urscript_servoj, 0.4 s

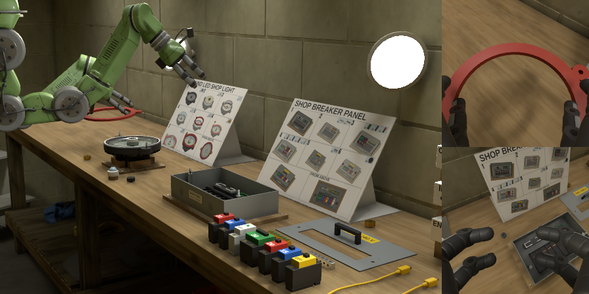R joints 13 -2 84 65 36 -129 144, 592 -364 334, 61 -33 -72, -46 -89 1, 48, tips 18 -32 131, 18 32 130, -18 32 130, -18 -33 131. L joints 10 -9 58 75 127 104 -97, 605 380 154, 52 45 -73, 66 -75 0, 126, tips 18 87 138, 18 -87 138, -18 -79 146, -18 79 146. Torso joints 695. Base. Camera -296 -1898 544, 52 83 -22, 85 -53 0
servoj([0.2350, -0.0387, 1.4585, 1.1307, 0.6323, -2.2546, 2.5172]) # right
rq_move(158) # right
set_thumb([0.018, -0.032, 0.131]) # right
set_index([0.018, 0.032, 0.130]) # right
set_middle([-0.018, 0.032, 0.130]) # right
set_ring([-0.018, -0.033, 0.131]) # right
servoj([0.1746, -0.1515, 1.0197, 1.3075, 2.2127, 1.8072, -1.6964]) # left
rq_move(0) # left
set_thumb([0.018, 0.087, 0.138]) # left
set_index([0.018, -0.087, 0.138]) # left
set_middle([-0.018, -0.079, 0.146]) # left
set_ring([-0.018, 0.079, 0.146]) # left
set_torso([0.695])
set_base([0.000, 0.000, 0.0000])

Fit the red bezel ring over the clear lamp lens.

servoj([0.2351, -0.0392, 1.4583, 1.1315, 0.6325, -2.2538, 2.5166]) # right
set_index([0.018, 0.032, 0.131]) # right
set_middle([-0.018, 0.032, 0.131]) # right
servoj([0.0477, -0.3229, 1.1536, 1.4577, 2.3502, 1.9152, -1.9926]) # left
set_index([0.018, -0.088, 0.138]) # left
set_middle([-0.018, -0.099, 0.124]) # left
set_ring([-0.018, 0.099, 0.124]) # left
set_base([0.000, 0.000, 0.0005])
